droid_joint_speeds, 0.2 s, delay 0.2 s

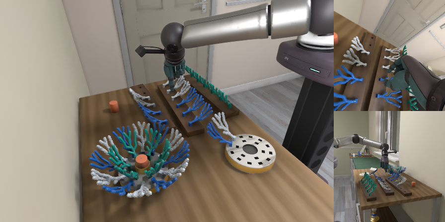R joints -36 79 -76 81 40 67 76, 570 -139 134, -3 1 -100, -29 -96 -1, 11, tips 15 28 125, 15 65 125, 6 44 74, -10 40 66, -21 39 59. Torso joints 730. Base. Camera 810 531 508, -25 -78 -57, -94 34 -6

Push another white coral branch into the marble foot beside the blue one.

[0.43, 0.10, 0.21, -0.27, 0.07, -0.36, -0.43, 0.88, 0.000, 0.000, 0.000, 0.000, 0.000, 0.000, 0.000, 0.000, 0.000, 0.000, 0.000, 0.000, 0.000, 0.000, 0.000, -0.001, 0.000, 0.000, 0.00]
